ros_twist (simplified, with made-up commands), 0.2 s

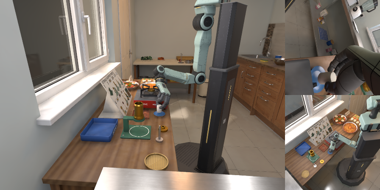R 143 385 71, 9 41 -91, -98 22 0, 27, tips 20 32 148, 31 78 150, 8 78 150, -13 49 73. Base. Camera -546 1249 561, 66 -66 -35, -71 -71 -1

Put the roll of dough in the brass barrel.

twist: {linear: {x: -0.014, y: 0.049, z: 0.182}, angular: {x: 0.00, y: 0.00, z: 0.00}}
gripper: {position: 0.012}
thumb: {thumb_x: 0.000, thumb_y: 0.000, thumb_z: 0.000}
index: {index_x: 0.000, index_y: 0.000, index_z: 0.000}
middle: {middle_x: 0.000, middle_y: 0.000, middle_z: 0.000}
ring: {ring_x: 0.000, ring_y: 0.000, ring_z: 0.000}
cmd_vel: {linear: {x: 0.000, y: 0.000}, angular: {z: 0.00}}
